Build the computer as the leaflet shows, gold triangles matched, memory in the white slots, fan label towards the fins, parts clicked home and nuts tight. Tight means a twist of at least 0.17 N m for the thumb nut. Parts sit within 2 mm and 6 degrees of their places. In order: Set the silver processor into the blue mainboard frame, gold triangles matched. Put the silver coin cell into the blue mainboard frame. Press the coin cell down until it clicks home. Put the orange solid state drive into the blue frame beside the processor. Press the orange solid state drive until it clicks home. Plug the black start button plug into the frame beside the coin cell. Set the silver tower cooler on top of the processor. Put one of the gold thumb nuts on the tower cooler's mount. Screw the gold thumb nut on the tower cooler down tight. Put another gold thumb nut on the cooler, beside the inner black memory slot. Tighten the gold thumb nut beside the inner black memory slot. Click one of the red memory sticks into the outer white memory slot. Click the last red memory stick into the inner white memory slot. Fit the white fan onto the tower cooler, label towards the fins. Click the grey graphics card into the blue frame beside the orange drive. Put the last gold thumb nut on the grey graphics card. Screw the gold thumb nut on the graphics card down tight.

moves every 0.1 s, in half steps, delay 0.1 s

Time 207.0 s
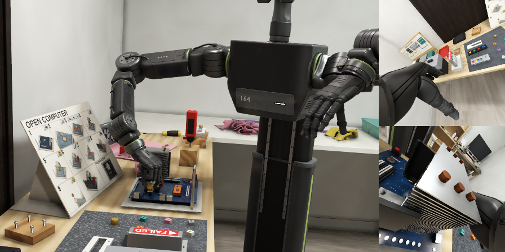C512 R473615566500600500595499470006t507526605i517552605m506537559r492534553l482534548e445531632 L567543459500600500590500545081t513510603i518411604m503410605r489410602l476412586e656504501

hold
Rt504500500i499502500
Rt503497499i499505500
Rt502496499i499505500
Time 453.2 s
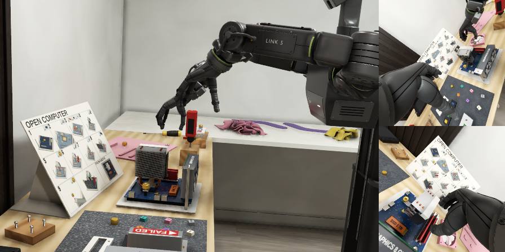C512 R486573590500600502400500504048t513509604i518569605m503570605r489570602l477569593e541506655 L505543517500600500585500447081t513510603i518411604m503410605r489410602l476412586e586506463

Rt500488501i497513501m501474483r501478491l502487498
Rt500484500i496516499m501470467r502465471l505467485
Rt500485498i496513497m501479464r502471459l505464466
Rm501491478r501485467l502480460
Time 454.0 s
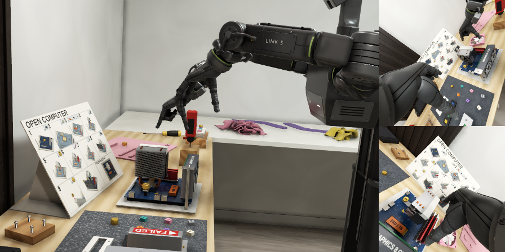C512 R486573590500600502400500504059t513489603i513586605m505536565r491533559l482532552e541506655 L505543517500600500585500447081t513510603i518411604m503410605r489410602l476412586e586506463

Rr500500498
Rr500501497l500501498 B501500499
Rr500500499 B506498495
Rr500500499 B513496487
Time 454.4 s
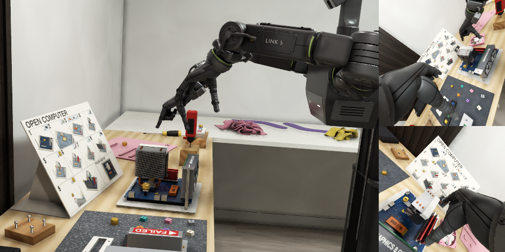C512 R486573590500600502400500504059t513489603i513586605m505537562r492534556l482533550e541506655 L505543517500600500585500447081t513510603i518411604m503410605r489410602l476412586e586506463

B522494479
B530491472
Ri500503499 B537489466
B543487460
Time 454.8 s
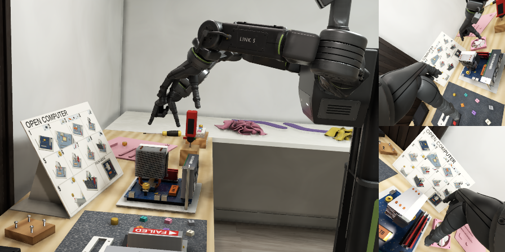C512 R477573603500600502401500511059t513489603i513586605m505537562r492533556l482533550e536506662 L491543529500600500581500442081t513510603i518411604m503410605r489410602l476412586e571505469

B548485455
B551483451
B554482448
B556482447
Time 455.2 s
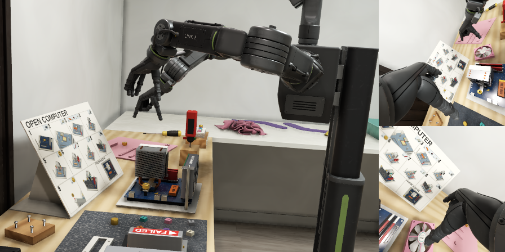C512 R460573631501600502403500524060t513489603i513587604m505537562r492533556l482533550e528506681 L464543556500600500573500431081t513510603i518411604m503410605r489410602l476412586e538505484

B557481446
B555481447
B553482449
B550484452
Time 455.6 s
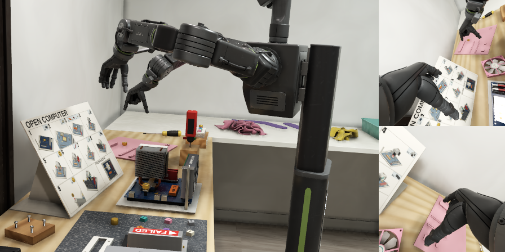C512 R446573666501600502408500538060t513489603i513587604m505537562r492533556l482533550e521506705 L439543591500600500561500421081t513510603i518411604m503410605r489410602l476412586e501506509

B546486456
B541488461
B535489468
B528491474
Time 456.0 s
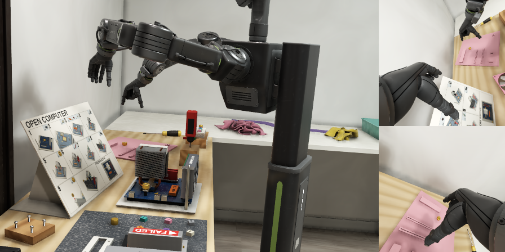C512 R439573695501600502413500549060t513489603i513587604m505537562r492533556l482533550e518506725 L422543621500600500551500414081t513510603i518411604m503410605r489410602l476412586e473506533

B519494482
B511497489
hold
R505496496500500500500
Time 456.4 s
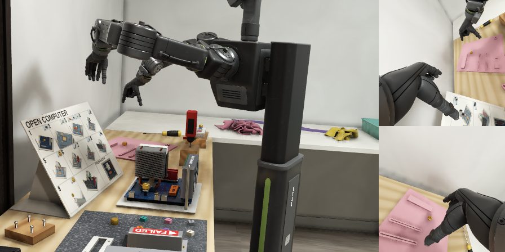C512 R438573707501600501416500554060t513489603i513587604m505537562r492533556l482533550e517506734 L418543634500600500547500412081t513510603i518411604m503410605r489410602l476412586e462506545

hold
hold
hold
hold
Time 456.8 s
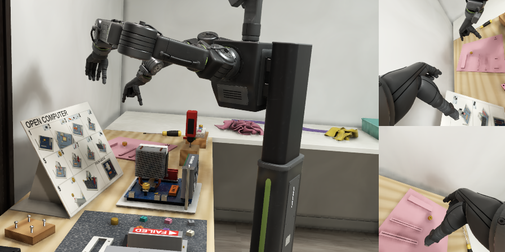C512 R438573706501600501415500553060t513489603i513587604m505537562r492533556l482533550e517506734 L418543633500600500547500412081t513510603i518411604m503410605r489410602l476412586e461506546

hold
hold
hold
hold
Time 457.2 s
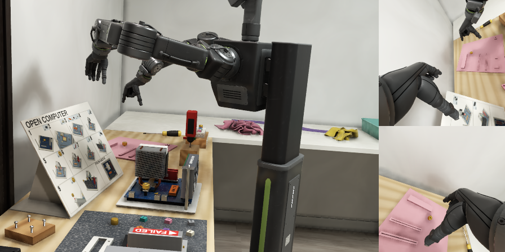C512 R438573706501600501415500553060t513489603i513587604m505537562r492533556l482533550e517506735 L418543633500600500547500412081t513510603i518411604m503410605r489410602l476412586e461506546

hold
hold
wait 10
R498510517t500508501i500496501
R492522532498502501500t500514501i500490501
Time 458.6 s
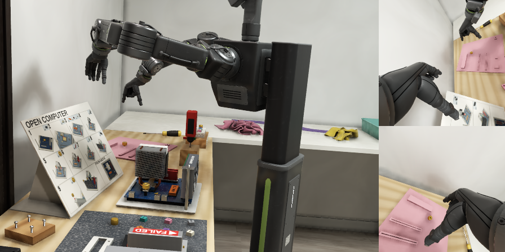C512 R438573706501600501415500553060t513489603i513587604m505537562r492533556l482533550e517506735 L418543633500600500547500412081t513510603i518411604m503410605r489410602l476412586e461506546

R483542554t500515501i500488501
R479558567498504501500t500513500i500491499
R478572576t500513500i500492499
R479580574500504503500t500507500i500490500
